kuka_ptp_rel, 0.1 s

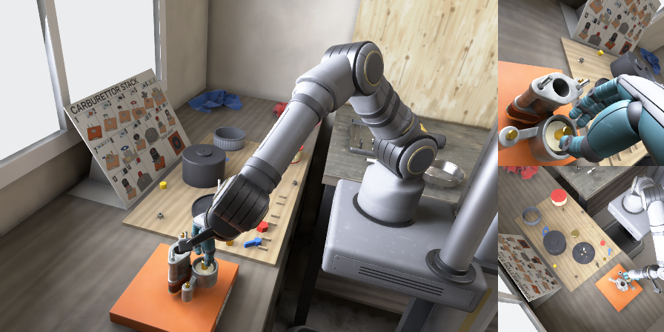R joints -36 41 29 87 -54 79 132, 391 314 952, 0 0 -100, 65 -76 0, 20, tips 13 23 104, 20 56 106, 5 55 105. Torso joints 585. Base. Camera 209 779 1430, 21 -84 -49, -95 -29 9

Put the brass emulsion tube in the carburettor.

PTP_REL {A1 0.07, A2 -0.70, A3 0.12, A4 -0.33, A5 0.41, A6 0.65, A7 -0.72}
